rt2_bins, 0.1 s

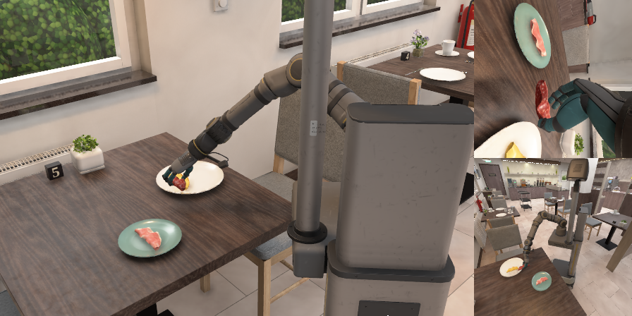R 291 537 91, 40 34 -85, -65 76 0, 31, tips 13 15 105, 18 60 105, 3 57 105. Camera -937 220 806, 88 9 -46, 9 -100 -2

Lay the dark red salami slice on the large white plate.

0 146 125 127 128 128 128 203 128 128 128 128 128 128 128 128 128
